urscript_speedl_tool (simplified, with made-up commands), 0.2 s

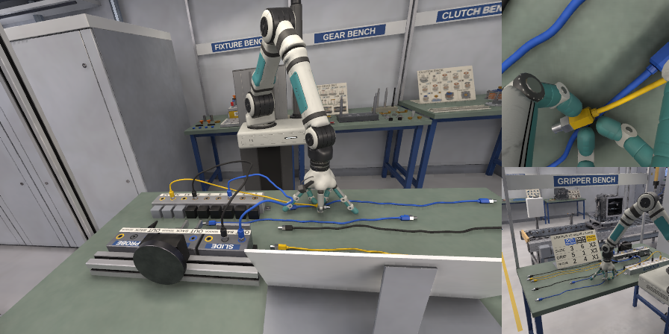R 186 469 659, 0 100 0, 19 0 98, 22, tips 0 -19 133, 113 -37 129, 11 15 133, -10 15 132, -108 -35 133. Base. Camera 473, -4 41 91, 99 11 0

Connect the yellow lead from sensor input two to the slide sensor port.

speedl(in_tool([-0.004, -0.001, 0.002, 0.00, 0.00, 0.00]), a=5)
rq_move(251)
set_thumb([0.000, 0.010, -0.001])
set_index([0.000, 0.000, 0.000])
set_middle([-0.007, -0.007, 0.000])
set_ring([0.009, -0.015, 0.002])
set_little([0.000, 0.000, 0.000])
set_base([0.000, 0.000, 0.00])
